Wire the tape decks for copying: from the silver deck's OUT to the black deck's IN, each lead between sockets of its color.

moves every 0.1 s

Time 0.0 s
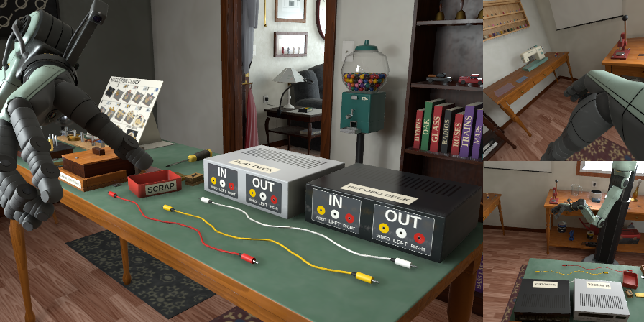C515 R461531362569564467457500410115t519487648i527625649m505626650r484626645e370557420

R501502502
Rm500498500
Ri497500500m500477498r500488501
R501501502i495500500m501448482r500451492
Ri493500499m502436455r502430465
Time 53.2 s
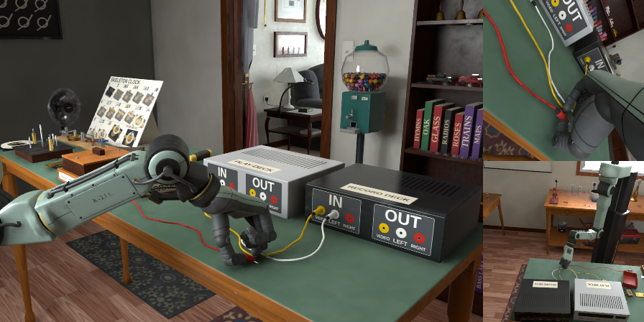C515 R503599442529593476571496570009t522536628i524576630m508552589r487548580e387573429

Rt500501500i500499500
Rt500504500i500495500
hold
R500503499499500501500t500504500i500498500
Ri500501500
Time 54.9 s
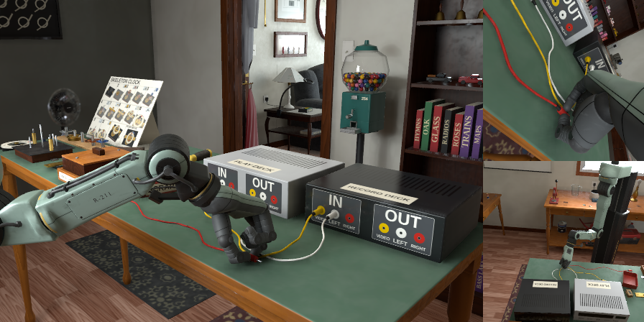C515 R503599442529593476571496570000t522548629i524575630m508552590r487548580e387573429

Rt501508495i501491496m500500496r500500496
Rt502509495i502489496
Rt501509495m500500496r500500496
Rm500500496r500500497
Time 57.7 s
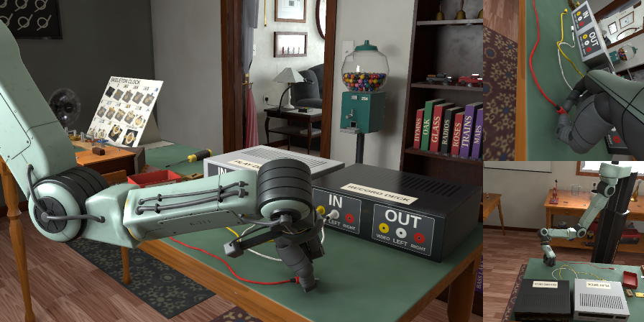C515 R527599422537593506493497600000t523548628i524574631m508554576r487551568e432560414

hold
Rt501508496i501492496
Rt500503499i500497499
Rt500499500i500501500
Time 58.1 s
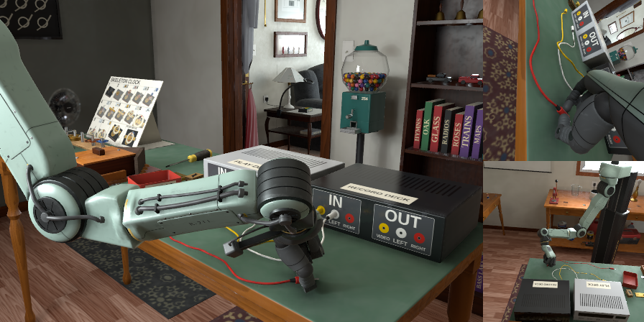C515 R527599422537593506493497600000t522548629i524574631m508554576r487551568e432560414

hold
Rt500498500
Ri500502500
Rt500496500i499504500
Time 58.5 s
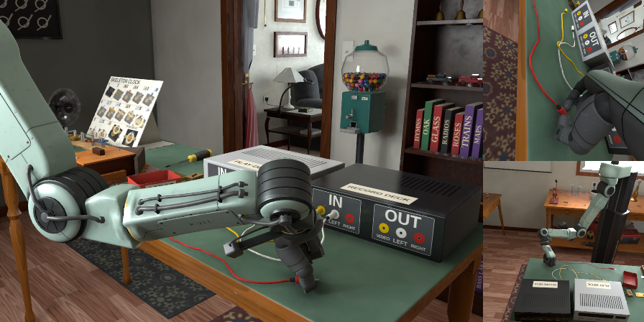C515 R527599422537593505493497600000t522546629i524576631m508554576r487551568e432560414

Rt500496500i499504500
Rt500493500m500499505r500498504
Rt500494500i500499500m500498509r500497507
R500499500t500495500m500498509r500497508
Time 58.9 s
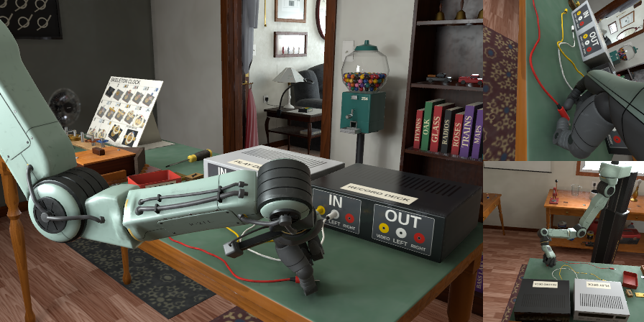C515 R527599422537593505493497600007t522539628i523578631m508552582r487549573e432560414

R500491500i500497500m500500507r500499507
R499484500500501501500m500500505r500500505
R499486500499507506500i500499500m500500503
R500492500497513512500m500500502r500500502
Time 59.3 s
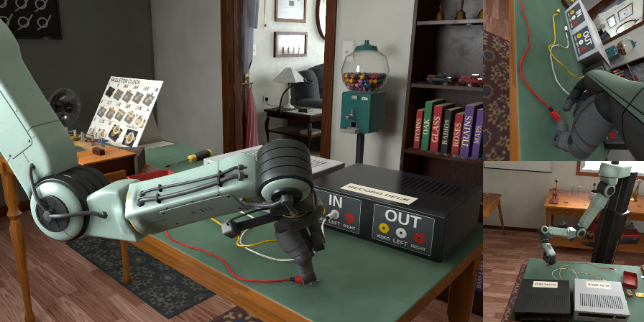C515 R527594422531595502500498600008t522537628i523576631m508552588r487548579e433559414

R501497500496517515500
R501499500496519517500m500500501
R501500500496520516500
R501500500495520515500
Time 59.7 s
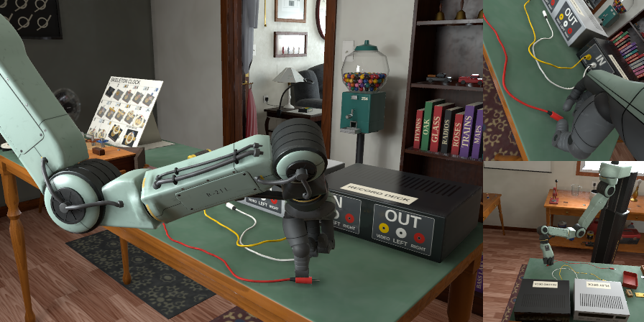C515 R526593421505599490529508595008t522537628i523576631m508552589r487548580e438557415

R500500499495521514500
R500499500495522513500
R500500500494522512500
R500500499494523511500
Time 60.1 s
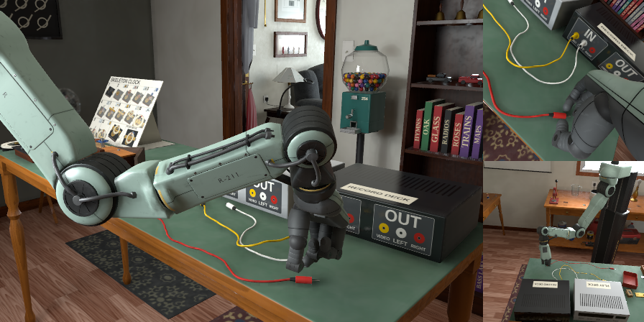C515 R525592421481597484556524579008t522537628i523576631m508552589r487548580e441555417

R500500499494523509500
R500500499494524508500
R500500499494524507500
R499500499494524507500
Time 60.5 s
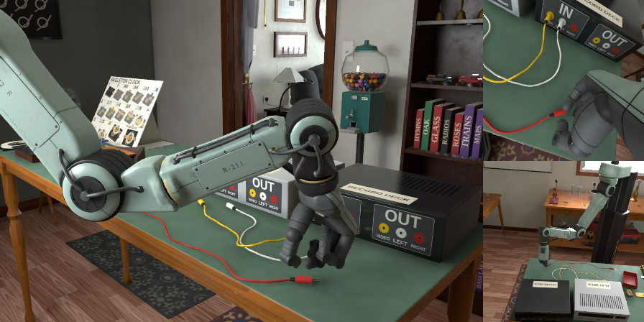C515 R524592420463592487577539551008t522537628i523576631m508552589r487548580e443554420

R499500499494525505500
R499500500494525503500
R498500500494524503500
R498500499494525503500
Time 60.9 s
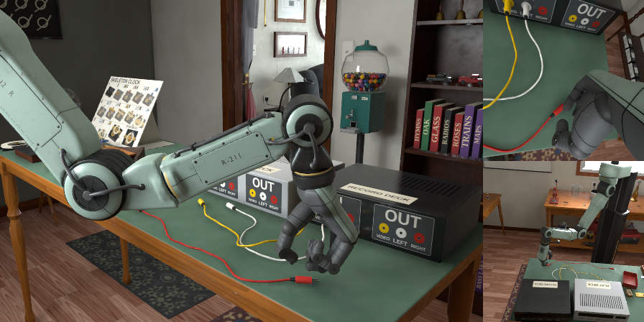C515 R523591420454588495587547515008t522537628i523576631m508552589r487548580e443554422

R499500499494525501500
R499500499494525499500
R499499499493525498500
R498499500493525498500
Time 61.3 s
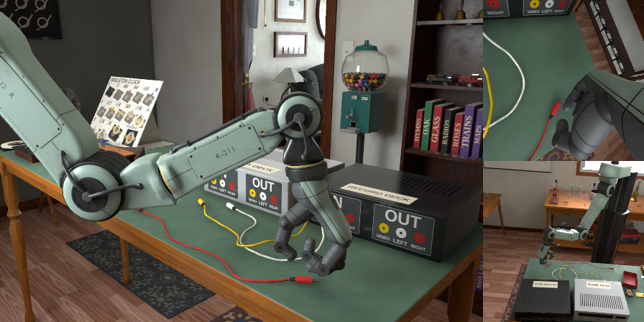C515 R522590420455589505586545476008t522537628i523576631m508552589r487548580e441556425

R498500501494525497500
R498500500495524495500
R498500500495524494500
R497500500494525493500
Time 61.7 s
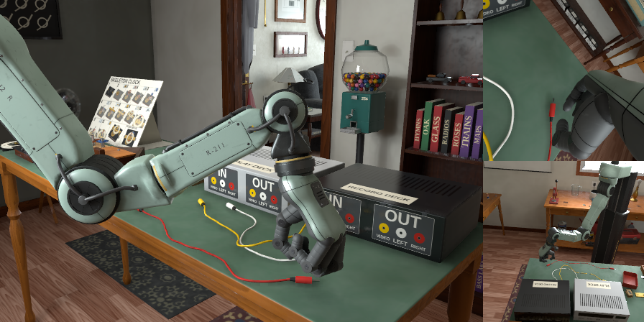C515 R522590420466593513573535441008t522537628i523576631m508552589r487548580e437558428

R497500500494524492500
R498500501495523492500
R498500501495523491500
R498500500495523489500
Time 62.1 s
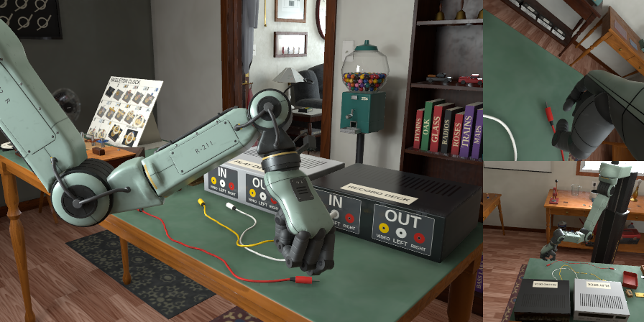C515 R522590421485598514550520416008t522537628i523576631m508552589r487548580e433561431

R497501501495523488500
R497501501495522488500
R497501501496521487500
R498500501496521486500
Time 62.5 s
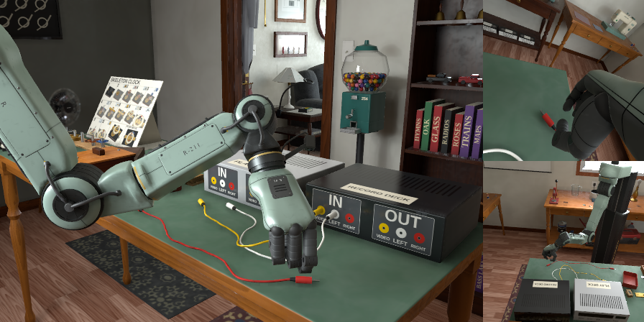C515 R521589421509599509521507402008t522537628i523576631m508552589r487548580e427564434

R497501501496521486500
R497502501496519486500
R497508500498512492500
R497514500499504498500
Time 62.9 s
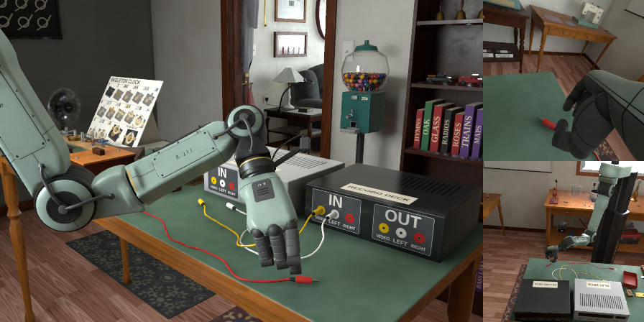C515 R521591421526597500499501400008t522537628i523576631m508552589r487548580e422565436

R499510500
R500504500
hold
hold
R503504501500504500500
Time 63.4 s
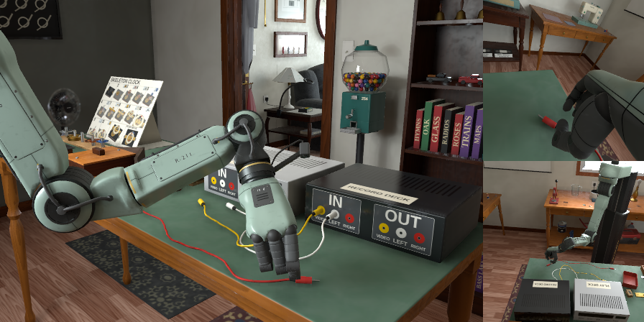C515 R521593421526597500498500400008t522537628i523576631m508552589r487548580e421566436

R507508503500509500500
R509510505500512500500
R508511505500513500500
R505511504501509500500
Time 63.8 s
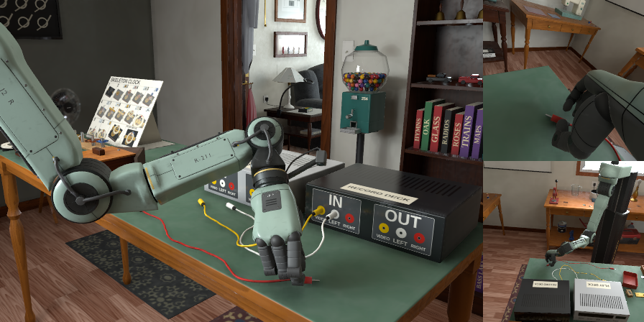C515 R524597422526597495480500402008t522537628i523576631m508552589r487548580e428562438

R503511502501504500500
R501509500
R501507500
hold
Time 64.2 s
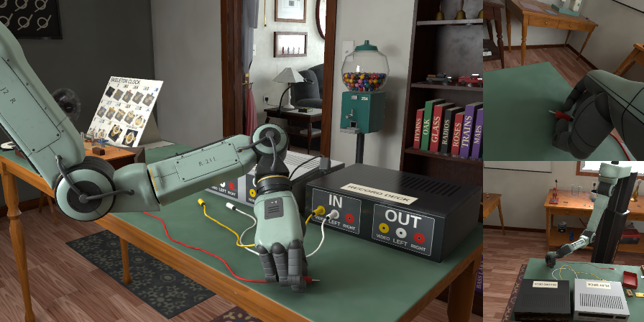C515 R525600423525597495478501402008t522537628i523576631m508552589r487548580e430562439

R500502500
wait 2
Rt500503500i500496500
Rt500504500i501495500
Ri501495500
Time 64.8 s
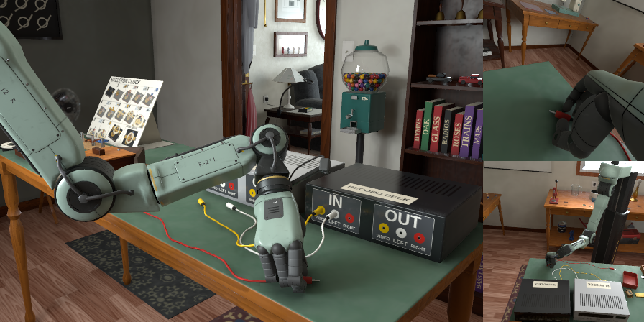C515 R525600423525597495478501402004t522539628i524574631m508552589r487548580e430562439

Ri501495500
Rt500501500i500495500
Rt500502500i500495500
Rt500499500i500499500
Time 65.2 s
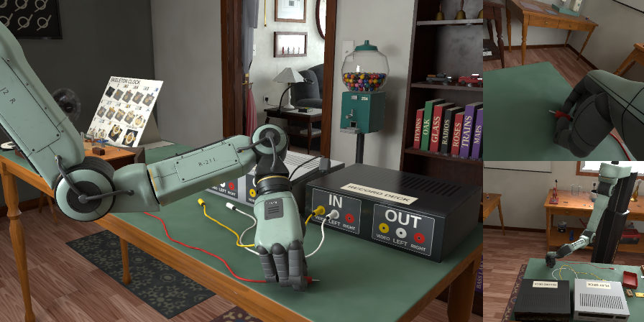C515 R525600423525597495478501402000t522541629i524568631m508552589r487548580e430562439

Rt501503498i501497497m500500499r500500499
Rt501507496i502493495m500500497r500500496
Rt501511495i502490495m500500496
Rm500500496r500500496
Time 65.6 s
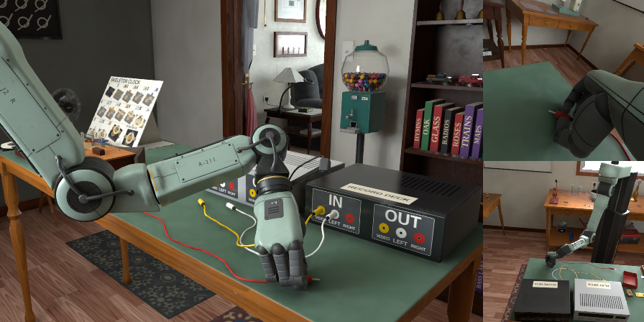C515 R525600423525597495478501402000t522542628i525567629m508552586r487548576e430562439

Rt501510496i501491496m500500496r500500497
Rt501511496i501490496m500500496r500500497
Rm500500496r500500497
Rt502511495m500500496r500501497
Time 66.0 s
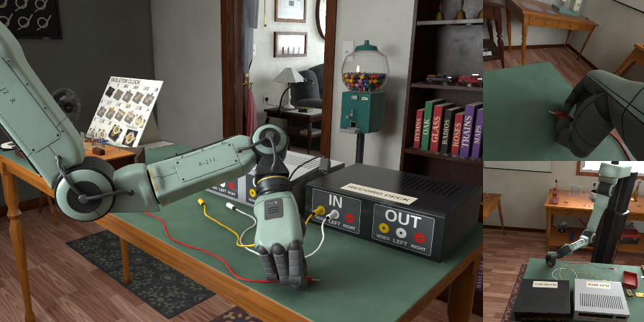C515 R525600423525597495478501402000t522542628i525566631m508552581r487548573e430562439

hold
R500499500m500500497r500501497
R500494500
R502488503500499500500i502491494m500501498r500501498
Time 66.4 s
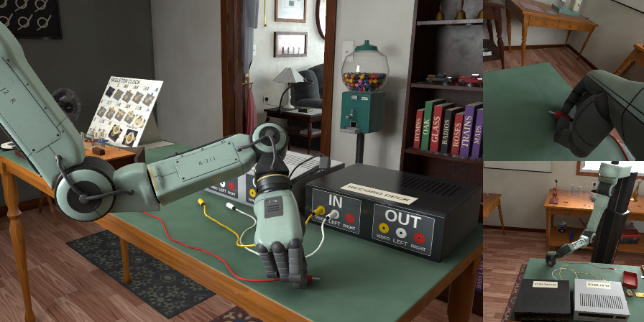C515 R525599423525597495478501402000t522542629i525566631m508552578r487549569e430562439

R504483507501498500500
R508482514502493501500m500502499r500502499
R513484522504487502500
R515488526507482503500
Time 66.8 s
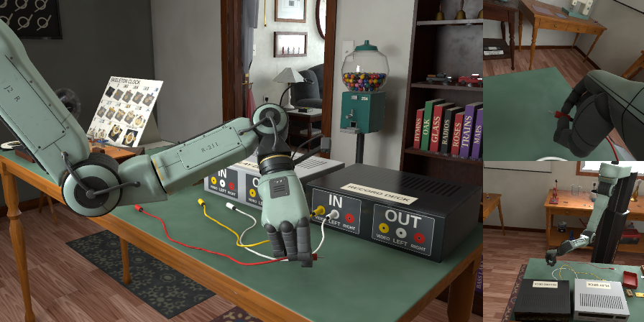C515 R528591429524597501489504401000t522542628i525566630m508554576r487551568e433560440

R517492529508478503500
R517494529509476503500
R516495528509476503500
R517496527509477502500
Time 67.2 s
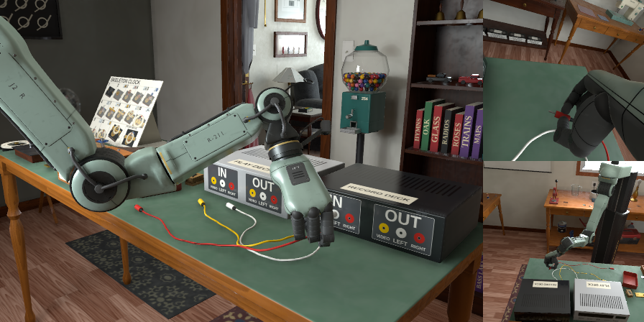C515 R535588443515597521524517404000t522542628i525566630m508554576r487552568e436558441

R518498528509477502500
R519502528509477503500
R520505527508479503500
R519508524507482502500
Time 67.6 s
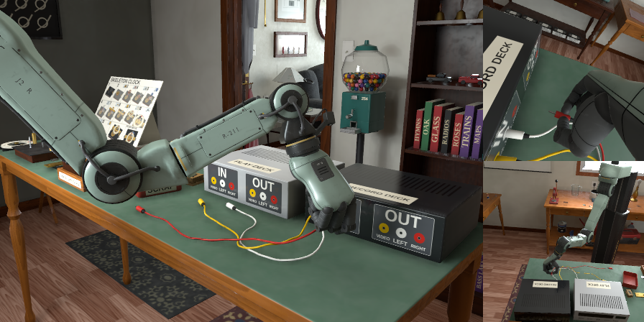C515 R543588456501594535553530421000t522542628i525566630m508554576r487552568e443554441

R517510520506487501500
R513510515504492500500
R509509511
R506507506
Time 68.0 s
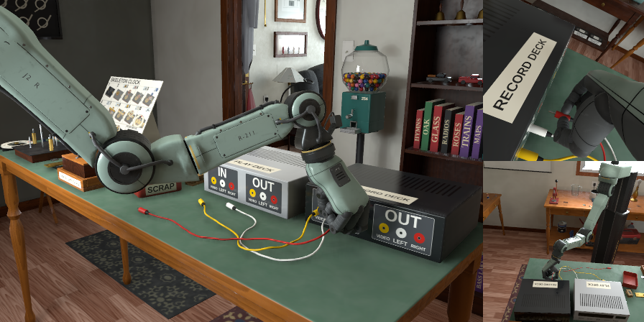C515 R549591463494591540563535431000t522542628i525566630m508554576r487552568e447550442

hold
R500502500
R500501500500500500500
hold
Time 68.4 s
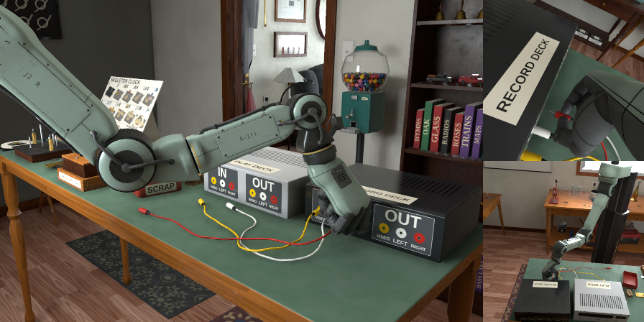C515 R550592464494591540563535431000t522542628i525566630m508554576r487552568e448549442

hold
R501501501
R502501503499501500500
R503500503
R503500503
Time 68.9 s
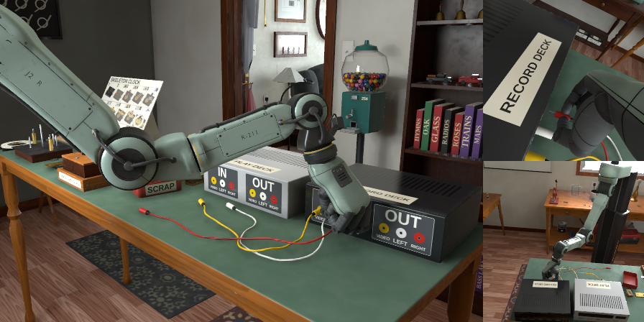C515 R550592465495592540562534430000t522542628i525566630m508554576r487552568e449549443

R503501503
R503501502
R502501502
R502501502
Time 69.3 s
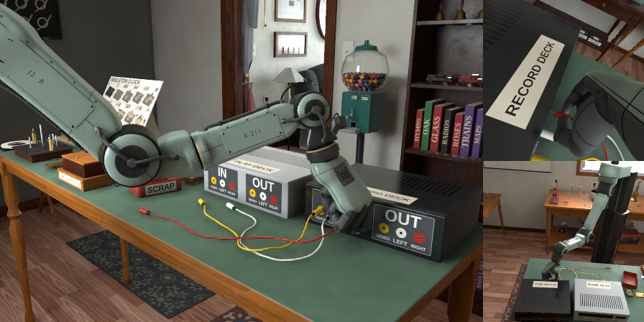C515 R551592466495592540562534430000t522542628i525566630m508554576r487552568e450548444

hold
R501501501
hold
hold
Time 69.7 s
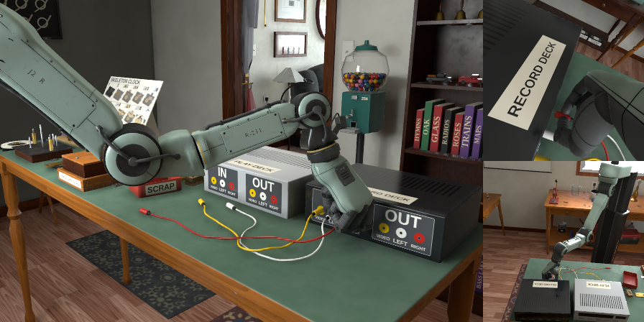C515 R552592466495592540562534430000t522542628i525566630m508554576r487552568e450547444

R501501502t502514493i502488494
R502501503t503522487i504481488m500499501r500500501
R504501505t504526483i505477484
R505500507r499500500
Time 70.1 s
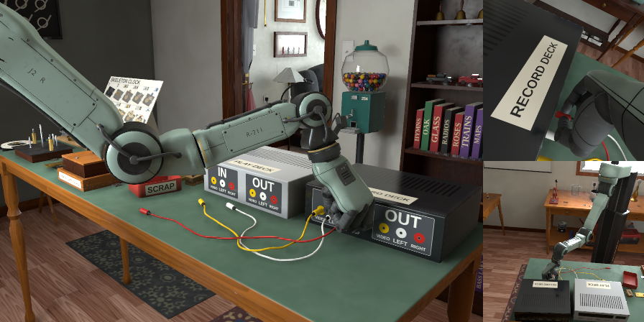C515 R553592467495592540562534430000t522543628i525566630m508553577r487552568e451547444

R505500509t505527483i505475483m500501499
R505500509r500500499
R507500511500500500500i505475483
R507501512
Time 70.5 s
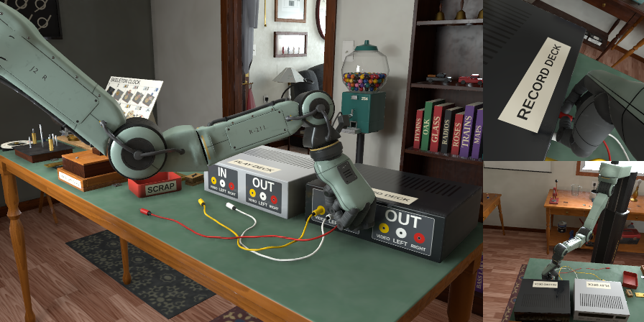C515 R554592469495592540562534429000t519544628i525567631m508554576r486552568e452545445

R506501510
hold
R500500504
R498501501
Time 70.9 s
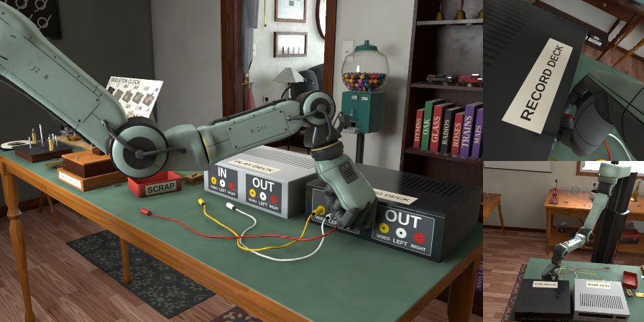C515 R554592469495592540562534429000t519545628i525567631m508554576r486552568e453544446

hold
R499501502
R499501501
hold
R500501501500500500500 B500500500
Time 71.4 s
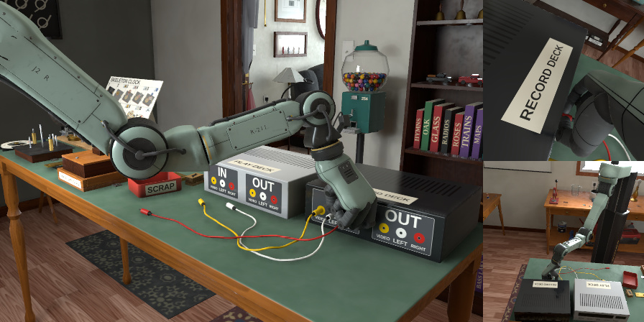C515 R554592469495592540562534429000t520544628i525567631m508554576r486552568e452545445

Rt508526483
hold
R500501501
R500501500
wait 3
Rt508525484i505476483
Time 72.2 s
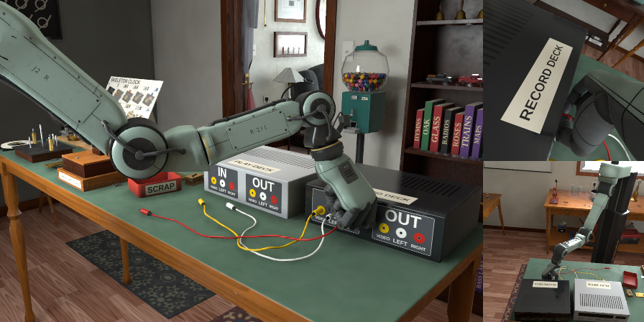C515 R554592469495592540562534429000t520544628i525567631m508554576r486552568e452545445

R500501501t504513493i502487493
R499501501t499500500i500499500
Rt500499500i501500500
Ri500501500
Rt501499499
R499502501i500501499
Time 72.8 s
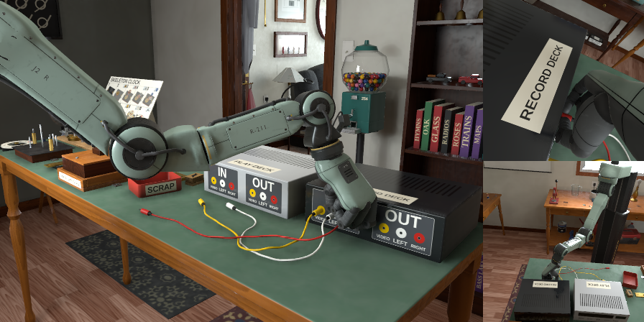C515 R554592469495592540562534429001t520542628i525569632m508554576r486552568e452545445

Rt501495500i500505499m500500501r500499501
Rt501492501i499509499m500499506r500498506
Rt501494501i498509499m500498509
Rt501498501i499503500m500498509r500499507
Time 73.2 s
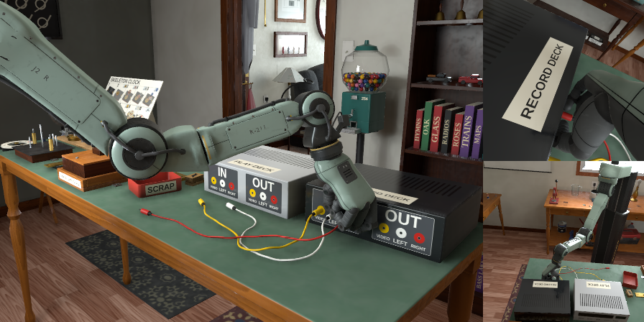C515 R554592470495592540562534429011t521535629i523578630m508553583r486550573e452545446

R500497498t501501500i500499500m500500507r500499506
R499492495m500500505r500499505
R495485493r500499503
R490479493r500500502
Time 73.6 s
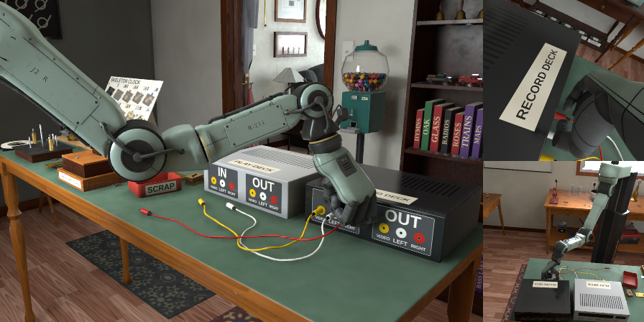C515 R552586468495592540562534429009t522537629i524577630m508552589r487548579e452546445

R481479500498501499500
R471483510497501498500
R461490522496502497500
R455498531495503496500
